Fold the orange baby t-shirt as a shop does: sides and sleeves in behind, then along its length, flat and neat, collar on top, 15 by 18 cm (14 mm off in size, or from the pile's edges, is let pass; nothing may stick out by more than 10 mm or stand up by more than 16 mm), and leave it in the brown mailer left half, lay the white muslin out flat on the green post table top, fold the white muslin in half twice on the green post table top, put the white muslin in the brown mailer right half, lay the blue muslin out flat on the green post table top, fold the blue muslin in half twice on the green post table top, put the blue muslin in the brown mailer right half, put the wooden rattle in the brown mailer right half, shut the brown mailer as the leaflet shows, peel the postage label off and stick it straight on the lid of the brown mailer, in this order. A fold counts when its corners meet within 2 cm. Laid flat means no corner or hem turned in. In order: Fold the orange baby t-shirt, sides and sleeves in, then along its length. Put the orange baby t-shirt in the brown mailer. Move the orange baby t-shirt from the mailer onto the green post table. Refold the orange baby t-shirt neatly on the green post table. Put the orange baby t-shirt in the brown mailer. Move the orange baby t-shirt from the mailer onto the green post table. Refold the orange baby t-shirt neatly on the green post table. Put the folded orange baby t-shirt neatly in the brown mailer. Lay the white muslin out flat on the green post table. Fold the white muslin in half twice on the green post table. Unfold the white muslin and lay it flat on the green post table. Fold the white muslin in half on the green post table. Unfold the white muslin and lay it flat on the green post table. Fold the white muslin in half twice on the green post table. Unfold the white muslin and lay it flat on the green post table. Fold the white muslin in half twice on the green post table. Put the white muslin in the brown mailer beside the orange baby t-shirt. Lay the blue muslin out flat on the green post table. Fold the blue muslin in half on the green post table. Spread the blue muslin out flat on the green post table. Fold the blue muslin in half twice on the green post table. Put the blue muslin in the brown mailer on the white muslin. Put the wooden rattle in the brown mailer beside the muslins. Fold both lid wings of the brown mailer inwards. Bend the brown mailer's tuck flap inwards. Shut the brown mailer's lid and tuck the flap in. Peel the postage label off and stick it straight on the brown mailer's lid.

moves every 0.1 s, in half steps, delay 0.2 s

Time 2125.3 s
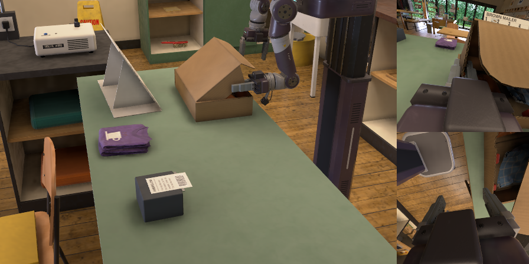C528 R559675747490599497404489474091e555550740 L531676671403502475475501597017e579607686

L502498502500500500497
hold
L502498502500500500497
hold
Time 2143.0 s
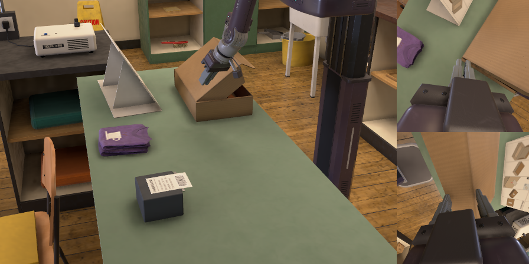C528 R534654725471595492408470475060e557531735 L503665659456584533579519558009e557556654

L456510557487520496503
L457514565487520496503
L462518570487522498488
L467520571487522498500
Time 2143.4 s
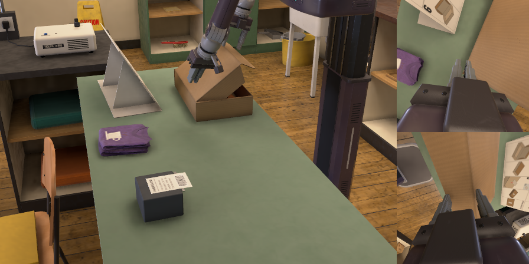C528 R534654725471595492408470475060e557531735 L492668672464588531588521542012e549559664

L471520571489520498500
L478522567491514498500
L484528564491508498500
L487534561493504497500
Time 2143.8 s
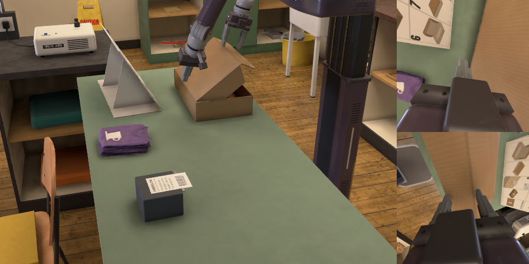C528 R534654725471595492408470475060e557531735 L485673687471591528594522526000e543565676

L491538559497500496500
L492538554497498496500
L492532546497498496500
L495524536
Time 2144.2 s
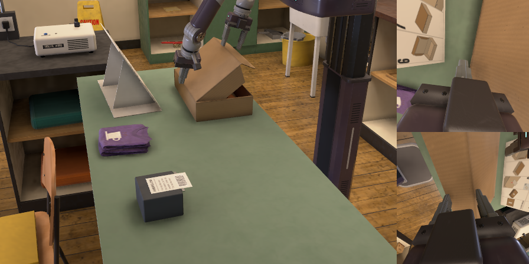C528 R534654725471595492408470475060e557531735 L482682700474593525595520524000e542575686

L499516525
L502508512
L500500502498500500500
hold
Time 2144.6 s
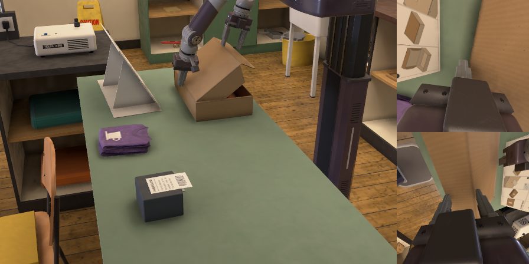C528 R534654725471595492408470475060e557531735 L481686706475594524595519525000e543581690

hold
hold
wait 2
R504498499 L504498497
hold
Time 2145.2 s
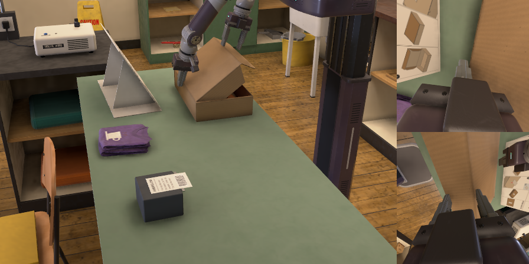C528 R534654725471595492408470475060e557531735 L481686706475594524595519524000e543581690

L504498499
hold
R502500500
hold
R502502500 L502502502
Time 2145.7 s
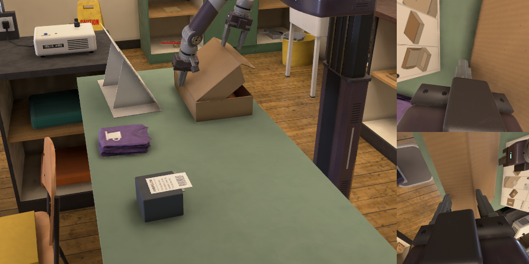C528 R534654725471595492408470475060e558531735 L481686706475594524595519524000e543581690

R500504500 L502506502
R498508498 L500508500
R498508498 L500510500500500500500
R498508498 L502510502500500498500
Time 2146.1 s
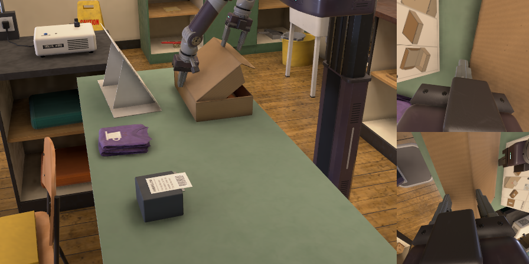C528 R534655725471595492408470475060e557532735 L481687706475594524595519525000e543583690

R498508500 L503506504
R498508500 L505506505
R498508500 L507504507498498498500
R498508498 L507502505
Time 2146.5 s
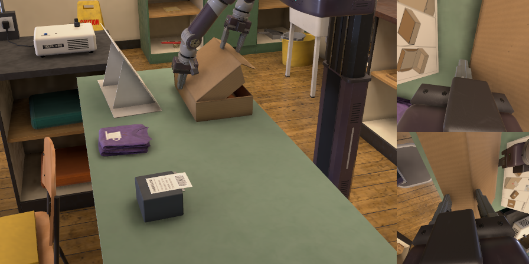C528 R533658724471595492408470475060e556534734 L481690706476594524595518524000e543586690

R498508498499500504500 L505500503
R498510498499500506500
R498512498497500507500
R496516499498500509500
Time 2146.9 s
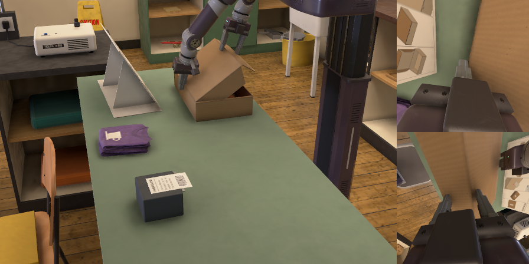C528 R532660724469595492408468476060e555537733 L482690707477595522595517525000e544586691

R494518499498500511500
R494518499496500511500
R494518499496500511500
R494518499498498511500
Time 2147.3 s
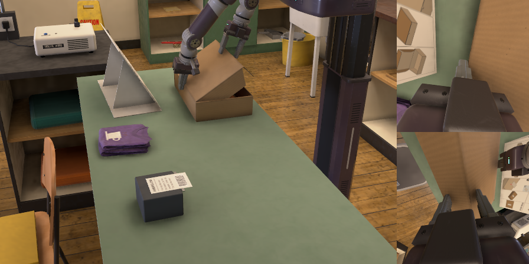C528 R531664724463593490411462476060e555542732 L482690707477595522595517525000e544586691

R494520499498500511500
R494520499498500509500
R496518499498500509500
R498518500
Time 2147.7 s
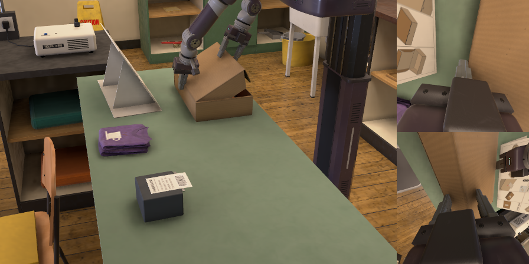C528 R530668723457590488413456477060e555548730 L482690707477595522595517525000e544586691

R498516500499500506500
R498512498499500506500
R498510498
R498506498
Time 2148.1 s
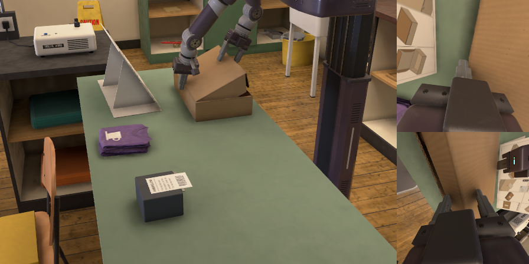C528 R530672723454588487415452477060e556553729 L482690707477595522595517525000e544586691

R498502498498500502500
hold
hold
R496504499
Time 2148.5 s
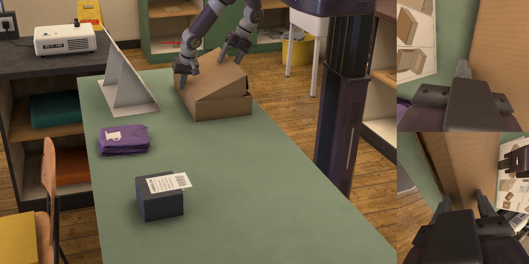C528 R529673723453587487416451477060e556554729 L482690707477595522595517525000e544586691

R494512499
R494514499
R496514499
R498516498
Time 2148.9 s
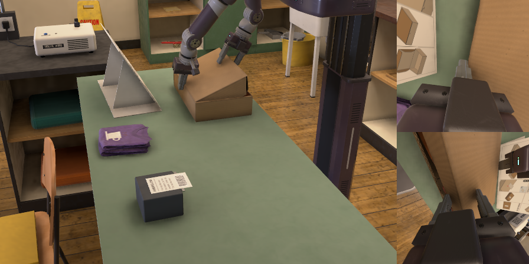C528 R529675723453587487416451477061e555556729 L482690707477595522595518525000e544586691

R500514500
R502514500
R504514501500500500505
R506508501501500494500
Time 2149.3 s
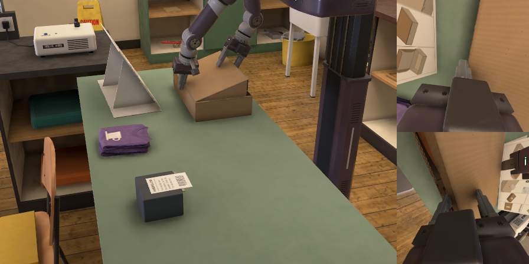C528 R529678723452587487416451477061e555560728 L482690707477595522595518525000e544586691

R509502502504500489507
R509500502504500487500
R513500504503500485504
R513500504504500487500
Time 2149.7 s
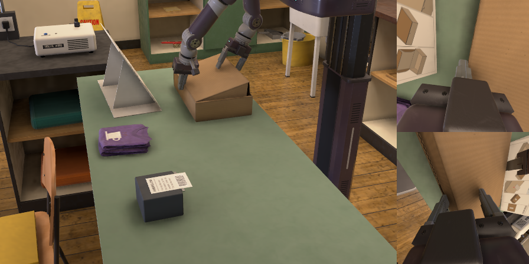C528 R530680723457590489414456476074e554559729 L482690707477595522595517525000e544586691

R511504504502500491500
R509512502503500493500
R509516502
R506510501500500498500
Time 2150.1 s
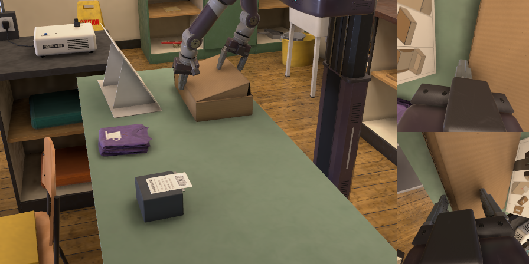C528 R532681724464593490410463476078e553558729 L482690707477595522595517525000e544586691

hold
R502500502
hold
hold
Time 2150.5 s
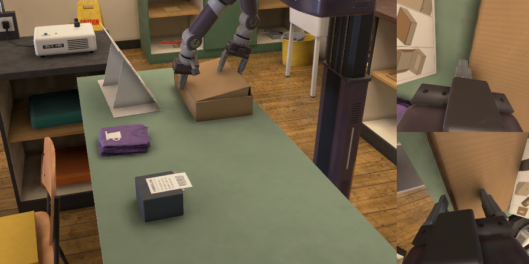C528 R533683724465593491410464476078e553560729 L482690707477595522595517525000e544586691

hold
R505504503
R505508503
R505512503
R504512501
R504510501
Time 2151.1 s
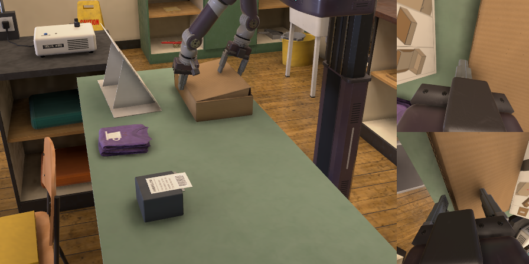C528 R533684724465593491410464475078e553561729 L482690707477595522595517525000e544586691

R502508502
R502510502
R502510502
R502510502
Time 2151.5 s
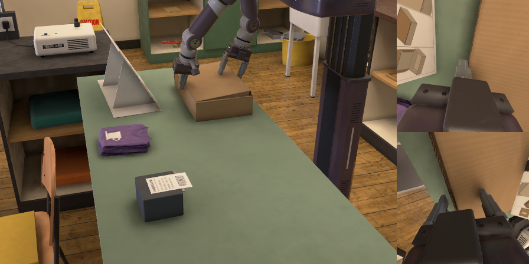C528 R533687724465593491410464475078e553564729 L482690707477595522595517525000e544586691

R502510502
R502510502
R502510502
R502510502
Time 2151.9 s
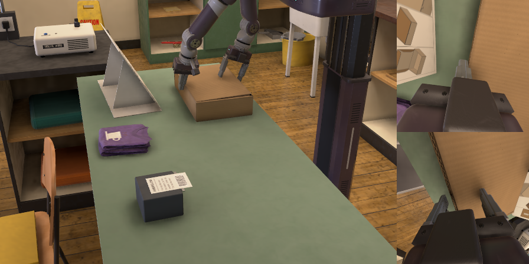C528 R533689724466593491410464475078e552566729 L482690707477595522595517525000e544586691

R502510502
R502506502
R502498500500500500500
hold
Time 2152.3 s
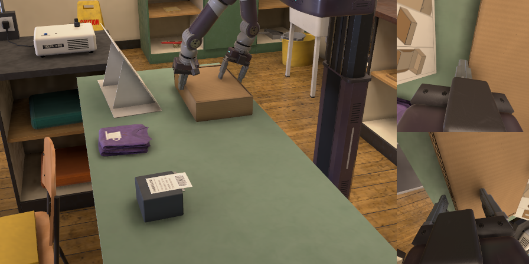C528 R533691724465593490410464475078e552568728 L482690707477595522595517525000e544586691

hold
hold
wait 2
R502490502502500498500 L500486498
R505482503 L497472493500500502500
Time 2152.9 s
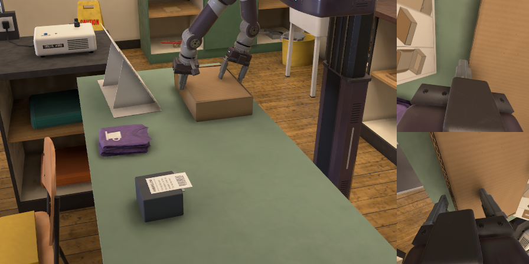C528 R533691724465593490410464475078e553568728 L482690707477595522595517525000e544586691

R504474501500500500500 L496460489503500506500
R502468502500500502497 L499454486503502506510
R503464504 L506448477503502507506
R501462506 L512444467504502509504
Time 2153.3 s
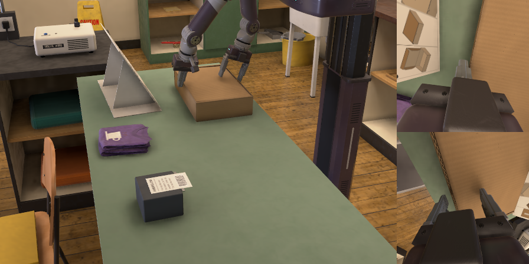C528 R534686725466594491410465475077e553562729 L481684705474594524595520525000e542577689

R500462508498500502497 L517444462504502511500
R498464511498502502494 L521448459504502511504
R498464511 L524456457504502511500
R498462511498504500495 L526464456503502514504
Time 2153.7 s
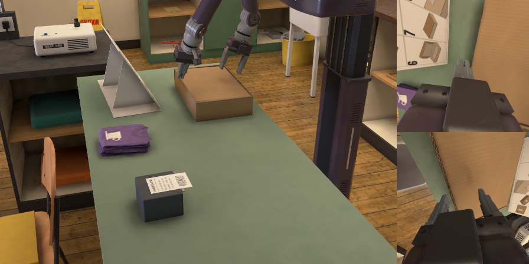C528 R534678726465593490410464476069e553554731 L483672698467591527593526524005e544563683

R498462511492510500500 L528470456502502520500
R496462511489518498495 L535472457499502525500
R494460511487520498500 L540474456495504527500
R492460512487520498495 L544478455495504527504
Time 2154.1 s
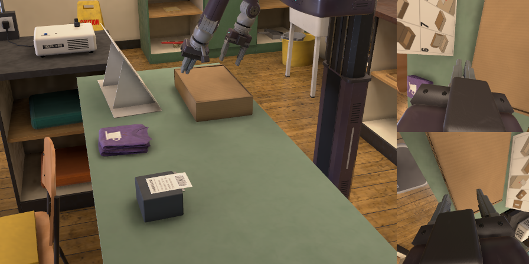C528 R533670728465593489409463483059e553546735 L489665687456585529589538524009e553557675

R492462512487522498500 L547480457497502529500
R490462512487522496495 L547482461497502529503
R492464512487520496500 L546486465495502527500
R494468513487522496494 L545488469493500526503
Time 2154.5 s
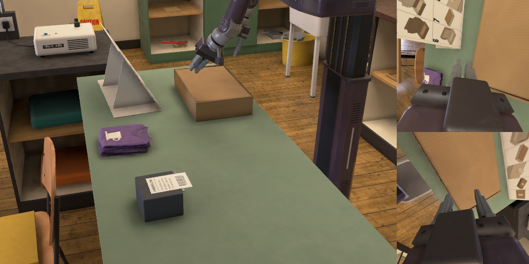C528 R531661731464592485407464502049e553538741 L498660677439574527579558521016e569557670

R496472513485524495500 L548490473490496524500
R498472513484524491495 L548492473486490523500
R498472513484526491500 L550492474486488523500
R498474513484526491495 L551492478486488523505
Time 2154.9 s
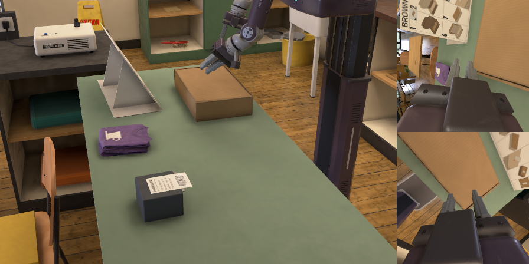C528 R529654733465592481407469522038e553531747 L508657670425563521566573518019e579558668

R498478511482526491500 L548492483484490523500
R498478511482526491495 L544492488484490523500
R500480508484524491500 L539494493486486523500
R499484506486522490497 L535496500486482523504
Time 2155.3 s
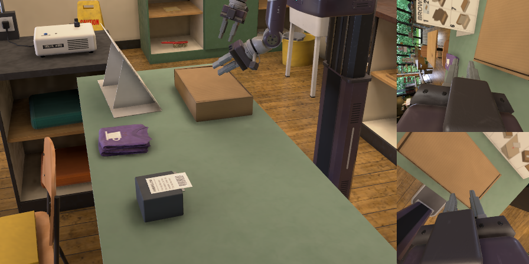C528 R529649736467591476412480544028e552527753 L519655664414550507551585513024e579559665

R499486506488520492500 L532496506486478521500
R499486506488518492497 L529496511487478519500
R499488504490516492500 L525498512489478516500
R499490504491514494500 L523498512488480514500e476538555
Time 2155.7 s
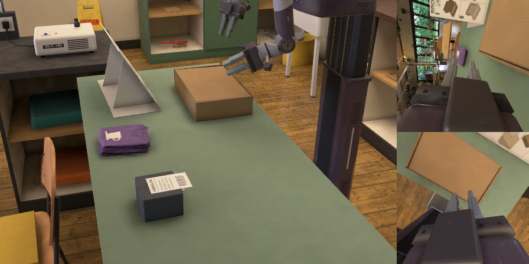C528 R528645737469591471420491559022e552524757 L526655664407536489535593510028e577566670

R498492502493510495500 L518498511492484512500e477532551
R500494502495508495500 L514498508494488509503e485524541
hold
hold
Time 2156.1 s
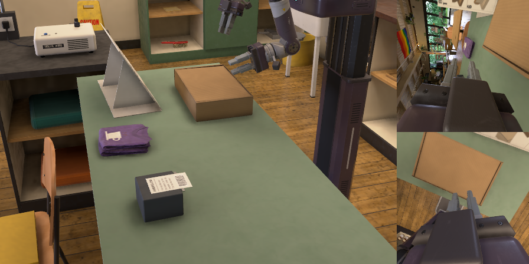C528 R527643738471590469426499567022e551522759 L530654666407526474525596507028e573573680

L502500502
hold
hold
hold
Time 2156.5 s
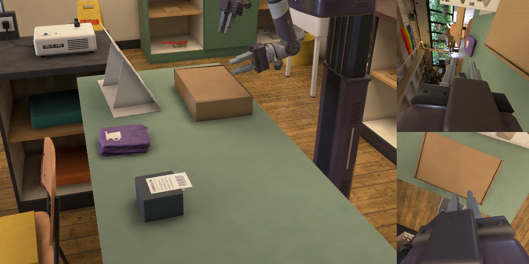C528 R527643738471590468427500568022e551522759 L531655666407525473524597507031e573573681

hold
hold
hold
L500498502
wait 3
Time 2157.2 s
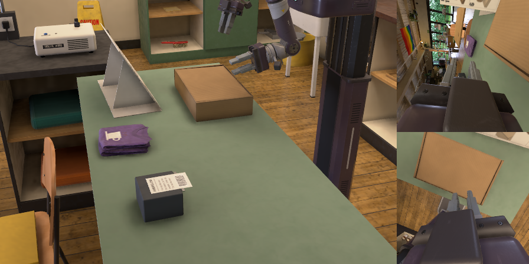C528 R527643738471590468427500568022e551522759 L531655666407525473524597507031e573573682

B501502500
B503507500
B505514500
B508522500
B511530500
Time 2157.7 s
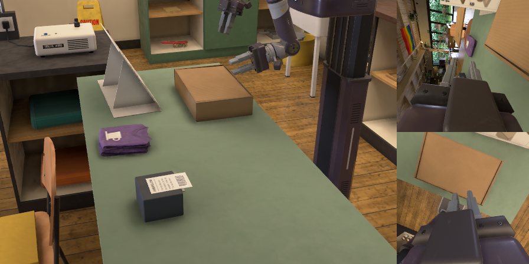C528 R527643736471590468427500568022e550522755 L530654665407525473524597506031e572573678

B514537500
B516543500
L502500498 B518549500
B520553500
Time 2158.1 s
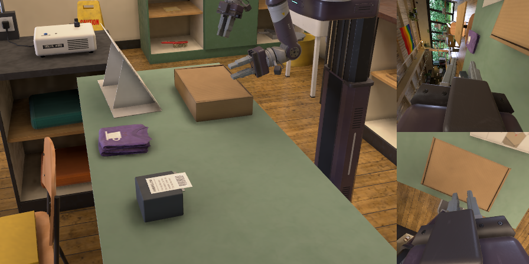C528 R525643720471590468426500568022e548522738 L529654649407525473524597507031e570573661

B521557500
B522560500
B524563500
B525565500
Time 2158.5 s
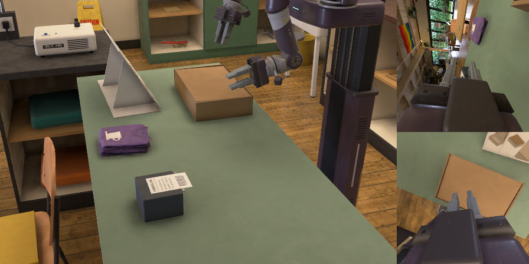C528 R522643695471590468427500568022e545522712 L525655624407525473524597507031e567573635

B524565500
B524564500
B524563500
B522560500
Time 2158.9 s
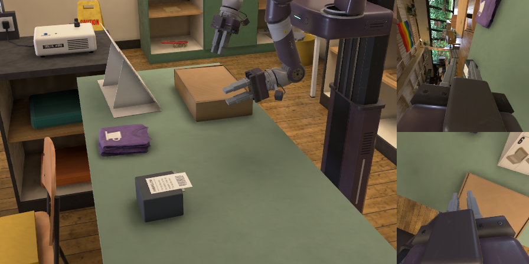C528 R518643664471590468427500568022e541522681 L521655593407525473524597507031e563573604

B521557500
B520553500
B518548500
B516543500
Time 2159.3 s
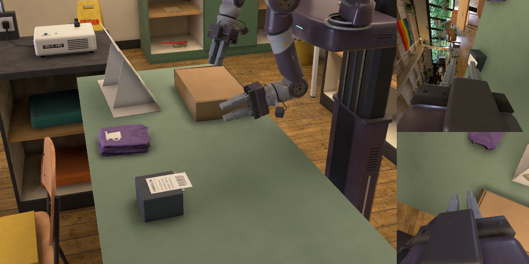C528 R514643636471590468427500568022e537522654 L518655565407525473524597507031e559573577

B514537500
B511529500
B508522500
B505515500
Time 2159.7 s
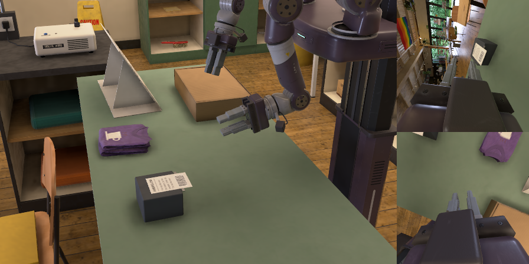C528 R512643616471590469427500568022e535522637 L515655545407525473524597507031e557573560

R503498506 B503507500
hold
hold
hold
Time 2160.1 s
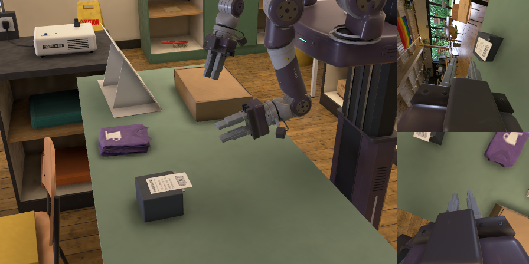C528 R511643611471590469427500568022e534522633 L514655540407525473524597507031e556573556

hold
hold
R502500498 L502502498
R502512500e500512500 L502512500e500512500
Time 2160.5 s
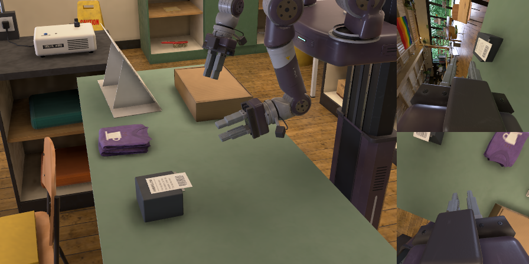C528 R511643612471590468427500568022e534522632 L514655540407525473524597507031e556573555

R502528502e500530500 L502526502e500528500
R502540502e498542500 L503540504e500542500
R502546502e496548499 L502548502e500548500
R502546502e498548500 L502546500e500548500
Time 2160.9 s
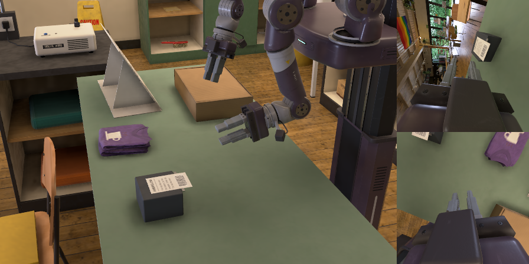C528 R511648611471590468427500568022e534528632 L514659540407525473524597507031e556580555

R502540502e502542502 L502538500e500540500
R502524500e507528503 L502524502e500526500
R502508500 L502508502
R504500501
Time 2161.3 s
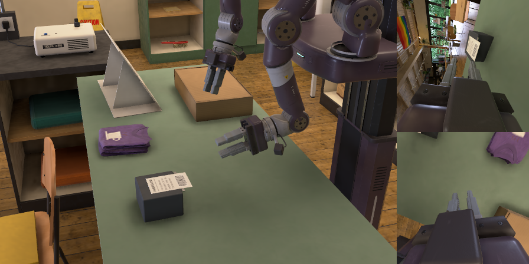C528 R511658611471590468427500568022e534537633 L514669540407525473524597507031e556588555

hold
hold
hold
L500506498500500502500
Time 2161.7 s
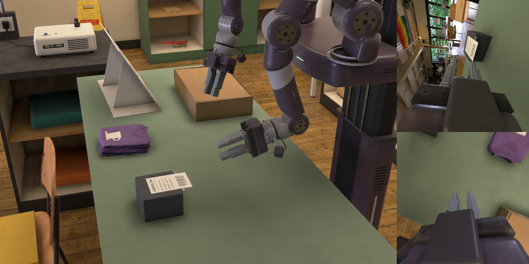C528 R511658611471590468427500568022e534537632 L514670540407525473524597507031e556588555

L495514497499500504497e491524494
L491520494499500504500
L488526492499500504500
L486532490497500507500
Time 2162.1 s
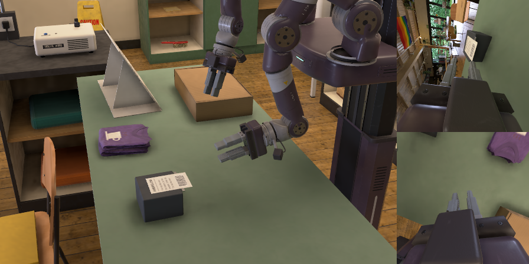C528 R511658611471590468427500568022e535537633 L513672540406523473522597506028e555593554

L486536490498500509497
L482532491498500509500
L478530490497500507500
L474528491497500507500
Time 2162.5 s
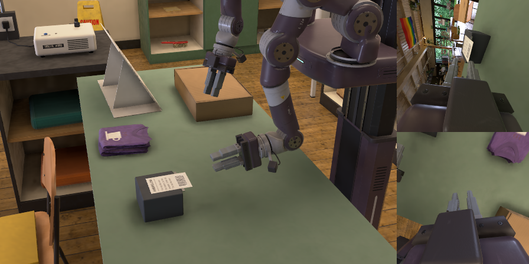C528 R511658611471590468427500568022e535537633 L509679537405517472516599505025e555604552

L470524493499500506496
L470518491
L470510491500500500500
Re498500500 L476504492e485506495
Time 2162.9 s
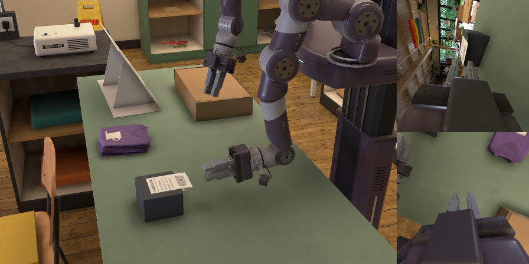C528 R511658611471590468427500568022e535537633 L503686535405511472511599503021e555611551

L483500495500500500500
L491500498
L498498500
hold
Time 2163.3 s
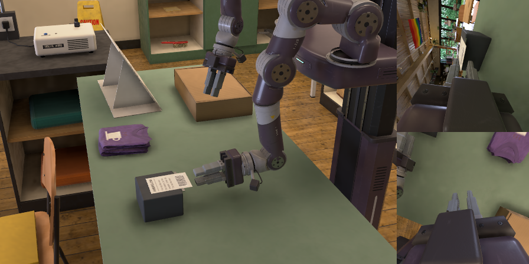C528 R511658611471590468427500568022e535537633 L497687534405511472510599503021e553612550

hold
L494500499
L487500496
L485500495
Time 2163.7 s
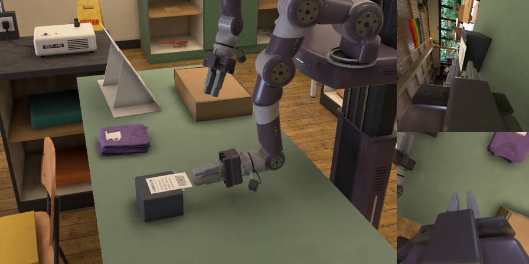C528 R511658611471590468427500568022e535537633 L497687534405511472511599503021e553612550

L485500497500500500497
L485500497
L487500496
L487500494
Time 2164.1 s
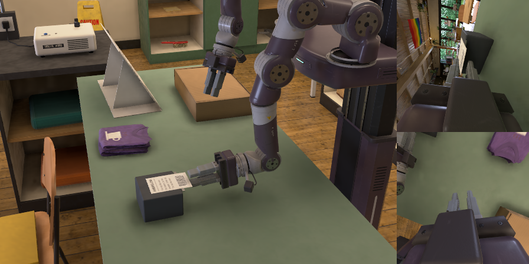C528 R511658611471590468427500568022e535537633 L493687533405511472511599503018e552613550

L487500494
L493500497
hold
hold
